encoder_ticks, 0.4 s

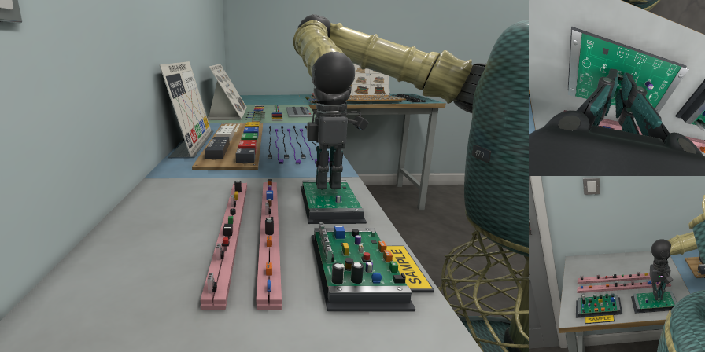R joints 112 32 75 124 104 77 -87, 548 6 52, 0 0 -100, 7 100 0, 9. Torso joints 451. Camera 729 772 327, -5 -95 -32, -100 5 -1
3318,2407,2904,3461,3230,2928,1053,9,451

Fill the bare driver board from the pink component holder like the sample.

3310,2408,2905,3461,3222,2929,1054,0,450
